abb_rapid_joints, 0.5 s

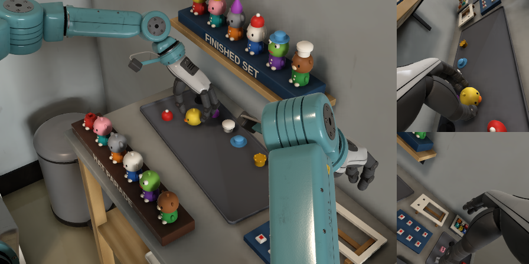R joints 95 54 -58 108 65 -91 46, 570 -274 250, 0 0 -100, 100 0 0, 96, tips 15 -12 123, 21 106 124, 4 106 125. L joints 93 33 -95 53 120 -52 -53, 665 213 35, 0 0 -100, -50 87 0, 40, tips 15 -19 124, 23 -74 125, 6 -74 125. Torso joints 215. Base. Camera 120 -591 832, 43 61 -66, 82 -57 0
T_ROB_R: MoveAbsJ [94.9,54.3,-58.5,107.5,65.1,-91.1,46.0], vmax, fine, tool0;
T_ROB_R: g_MoveTo 96.0;
T_ROB_R: Set_thumb [15.0,-12.0,123.1];
T_ROB_R: Set_index [21.2,105.6,124.3];
T_ROB_R: Set_middle [4.0,106.3,125.3];
T_ROB_L: MoveAbsJ [93.5,32.6,-95.1,52.7,119.5,-51.6,-52.9], vmax, fine, tool0;
T_ROB_L: g_MoveTo 40.0;
T_ROB_L: Set_thumb [15.1,-19.3,124.4];
T_ROB_L: Set_index [23.5,-74.4,125.3];
T_ROB_L: Set_middle [6.0,-74.3,125.1];
Set_torso [215.1];
Set_base [0.0,0.0,0.0];

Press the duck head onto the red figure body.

T_ROB_L: MoveAbsJ [92.6,32.3,-94.8,52.2,119.4,-51.2,-53.5], vmax, fine, tool0;
T_ROB_L: g_MoveTo 18.0;
T_ROB_L: Set_thumb [17.1,-43.7,118.7];
T_ROB_L: Set_index [22.7,-60.8,123.5];
T_ROB_L: Set_middle [6.0,-61.7,122.4];
